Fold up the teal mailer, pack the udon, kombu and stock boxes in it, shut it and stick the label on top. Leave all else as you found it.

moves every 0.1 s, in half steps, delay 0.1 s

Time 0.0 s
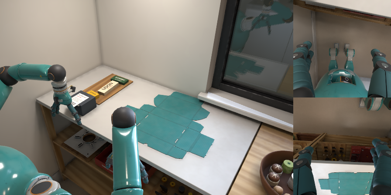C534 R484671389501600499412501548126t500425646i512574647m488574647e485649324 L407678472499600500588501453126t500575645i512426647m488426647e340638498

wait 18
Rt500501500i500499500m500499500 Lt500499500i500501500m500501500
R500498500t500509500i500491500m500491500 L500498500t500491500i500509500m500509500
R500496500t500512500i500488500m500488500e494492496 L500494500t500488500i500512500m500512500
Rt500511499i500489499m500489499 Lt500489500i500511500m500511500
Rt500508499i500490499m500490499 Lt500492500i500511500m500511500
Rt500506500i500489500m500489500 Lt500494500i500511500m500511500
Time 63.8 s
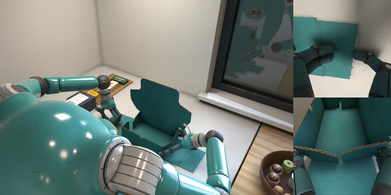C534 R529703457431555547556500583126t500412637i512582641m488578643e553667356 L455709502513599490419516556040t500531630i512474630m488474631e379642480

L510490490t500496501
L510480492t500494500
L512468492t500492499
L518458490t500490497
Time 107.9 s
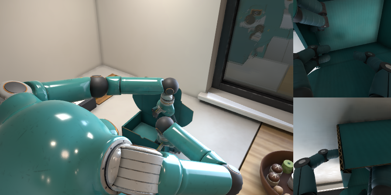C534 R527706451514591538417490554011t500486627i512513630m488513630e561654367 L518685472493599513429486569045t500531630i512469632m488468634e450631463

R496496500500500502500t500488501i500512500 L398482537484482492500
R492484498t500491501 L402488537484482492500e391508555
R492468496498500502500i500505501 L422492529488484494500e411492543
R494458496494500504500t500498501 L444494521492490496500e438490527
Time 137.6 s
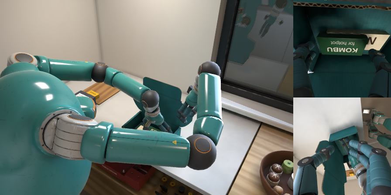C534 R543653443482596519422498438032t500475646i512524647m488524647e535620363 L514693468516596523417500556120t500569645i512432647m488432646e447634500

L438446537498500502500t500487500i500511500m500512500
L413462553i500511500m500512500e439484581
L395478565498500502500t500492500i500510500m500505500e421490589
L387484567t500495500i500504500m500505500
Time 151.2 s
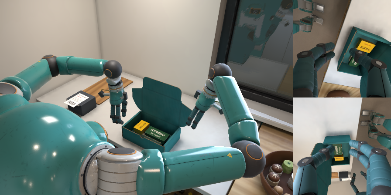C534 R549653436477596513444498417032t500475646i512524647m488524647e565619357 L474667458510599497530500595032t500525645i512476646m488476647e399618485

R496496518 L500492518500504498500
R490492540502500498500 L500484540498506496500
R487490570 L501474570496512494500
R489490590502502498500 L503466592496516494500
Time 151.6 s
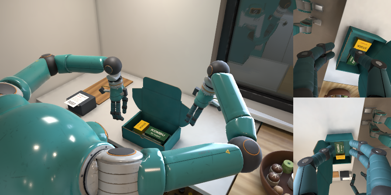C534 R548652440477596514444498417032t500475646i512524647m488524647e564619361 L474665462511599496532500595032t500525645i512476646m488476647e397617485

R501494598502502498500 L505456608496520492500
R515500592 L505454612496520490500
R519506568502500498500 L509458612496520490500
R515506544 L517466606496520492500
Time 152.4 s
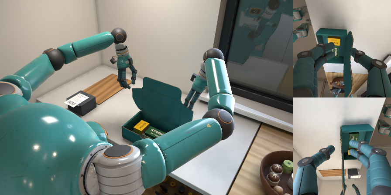C534 R550652465479597515443500418032t500475646i512524647m488524647e552614385 L482651506521597486556500583032t500525645i512476646m488476647e402611485

R500500500 L516504516
hold
hold
hold
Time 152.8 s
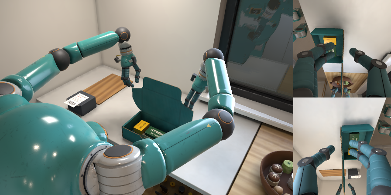C534 R550652465479597515443500418032t500475646i512524647m488524647e552614385 L485651509521597485558500582032t500525645i512476646m488476647e409610483

R498512502t500504500i500496500m500496500 L504512500t500496500i500504500m500504500
R496524504502498500500t500504499i500497499m500496499 L508524498t500497499i500502499m500503499
R494536506500496500500t500503500i500497500m500496500 L512538496t500491498i500506499m500507498
R492542506500496500500t500504499i500496499m500496499 L512542496t500499500i500500501m500501500
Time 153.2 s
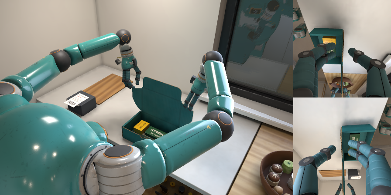C534 R550655466479597515444501417026t500478645i512521646m488521647e552616385 L487655509521597485558500582026t500522645i512478646m488479646e409612483

R490536506t500510497i500492498m500492498 L510538496t500494498i500505499m500505499
R494524504t500502500i500498500m500498500 L506524496t500501501i500501501m500500501
R498512502t500498501i500501501m500502501 L504512498t500497499i500503499m500503499
L500504500502502500500t500503502i500499501m500498501
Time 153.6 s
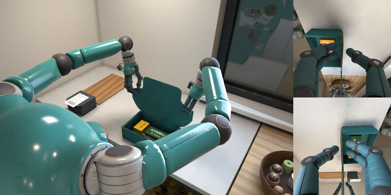C534 R548662467479597515445501417016t500483644i512516646m488516646e551620386 L488662508521597486558500582019t500518644i512481646m488482646e410616483

Lm500499500
Rt500503500i500496500m500496500 L500498500500500500500t500499501i500503501m500502501
Ri500495500m500495500 L500500500t500496500i500505500m500504500
Rt500504500i500495500m500495500 Lt500495500i500505500
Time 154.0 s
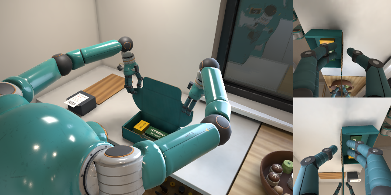C534 R548662467479597515445501417018t500482645i512516647m488517647e551620385 L488662508521597486558499581019t500518645i512482647m488482646e410616482

Rt500504501i500495500m500495500 Lt500495500i500506500m500505500
Rt500504501i500495500m500495500 Lt500495500i500505500
Rt500504500i500495500m500495500 Lt500495500i500506500m500504500
Rt500506500i500495500m500494500 Lt500495500i500506500m500505500
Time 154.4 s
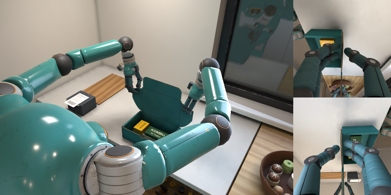C534 R548662467479597515445501417008t500486646i512511647m488512647e551620385 L488662508521597486558499581008t500513645i512488647m488487646e410616482

Rt500506500i500495500m500494500 Lt500495500i500506500m500505500
Rt500503500i500496500 Lt500495500i500502500m500505500
Rt500506496i500495497m500495497 Lt500501500i500501499m500505500
Rt500513492i500490494m500490494 Lt500495498i500506498m500503499
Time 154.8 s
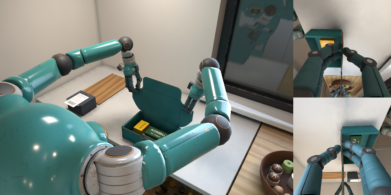C534 R548662467479597515445501417000t500490646i512507647m488507648e551620385 L488662508521597486558499581000t500509646i512491648m488492647e410616482

Rt500519489i500486492m500486492 Lt500488494i500512495m500507496
Ri500487494m500487494 Lt500481490i500516493m500512494
Rt500517491 Lt500480489i500516492m500513493
hold
Ri500487494m500487494
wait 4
R500498500
hold
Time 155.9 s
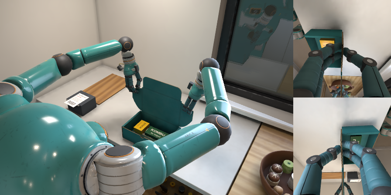C534 R548662467479597515445501417000t500491645i512506646m488506646e551620386 L488662508521597486558499581000t500508645i512493647m488493646e411616482

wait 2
R498498498500510500500 L500500496500490498500e488496504
R496498494500524500500 L498500492500476498500
R490500490500540500500 L496498488500460500500
R486500488500554500500 L494500482500446500500
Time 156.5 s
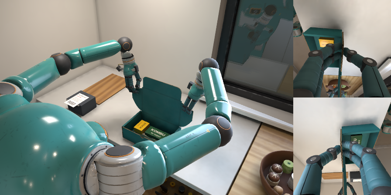C534 R548662467480597516441501420000t500491645i512506646m488506646e552621384 L488662508522597487553499585000t500508645i512493647m488493646e408615483

R482500486500560500500e518508468 L494500480500440498500
R478502486502562500500 L496500476502438498500
R476502488504562498500 L498502472504438496500i500513494m500515493
R474504488506562498500 L500504470504438494500
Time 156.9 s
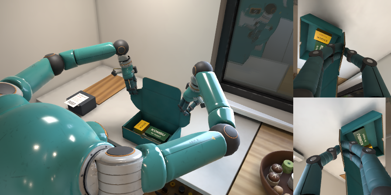C534 R545662464489596524411501454000t500491645i512505645m488507646e556623377 L487662504526597499511499599000t500508645i512495646m488492646e401617484

R472502490508562498500 L502502470504438492500
R470504490508562498500 L504502470504438492500
R470504492508562498500 L506504470504438492500e504500500
R470506494510562500500 L506504470506438492500
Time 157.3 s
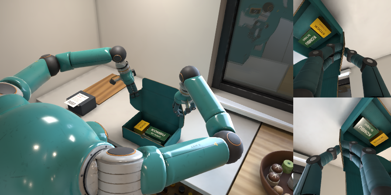C534 R540662462503595531400504499000t500491645i512505646m488507646e557626374 L486663498528595514465497594000t500508645i512494646m488492646e397618485

R470508496512562500500 L508506470506438490500
R470510496512562500500 L508508470504438488500
R468512494516560502500 L506510468506440484500
R468518490522556500500 L504516466510444480500
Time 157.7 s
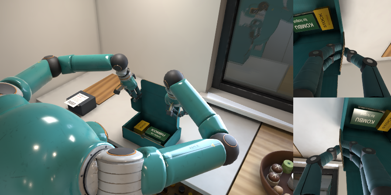C534 R534663460518592534410501544000t500491645i512505645m488507646e555630376 L487664492525592529427498568000t500508645i512494646m488492646e400619484

R468532478530542492500 L494528462518458474500
R468544466536524484500i500489495m500486493 L484540458530476470500
R474554460538502474500 L474552460540498474500
R482558462534486466500 L472554466544514479500
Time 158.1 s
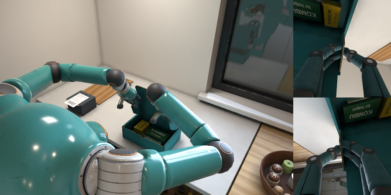C534 R527668456534582546427492568000t500491645i512505646m488506646e553638373 L486668485530582549410507543000t500508645i512494646m488492646e399627483

R490548470524482470500 L478544478538518488500
R496532482514486478500t500513494i500491496m500489496 L486530488528514496500
R500518492506492488500t500505498i500497499m500496499 L494516496514508500500
Rt500499500i500501500m500501500 L498508498
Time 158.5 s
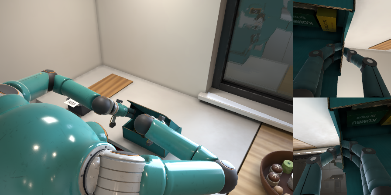C534 R524676450544563564420496559000t500491645i512505646m488506646e555646363 L481677480543563565415504553000t500508645i512494647m488493646e393635482

R502506500498500498500t500498500i500502500m500502500
Rt500497500i500503500m500503500
Rt500497500i500504500m500504500 L500502500500500500500
Rt500494500i500508500m500507500
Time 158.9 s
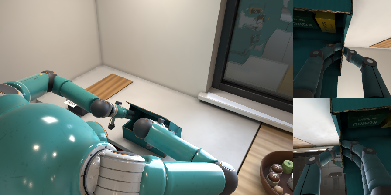C534 R524677449545562565419497558003t500488645i512507646m488509646e555646363 L481677479544562565416503554000t500508645i512494647m488493646e393635482

Rt500496500
hold
Ri500503500
R500498500
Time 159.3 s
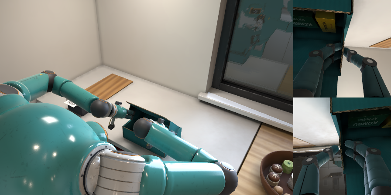C534 R524677450545562565419497558014t500483645i512514646m488515646e555646363 L481677479544561565416503554000t500508645i512494647m488493646e393635481

R494490490
R490482478500498498500
R500482464
R517486454498502502500t500495500i500505500m500505500
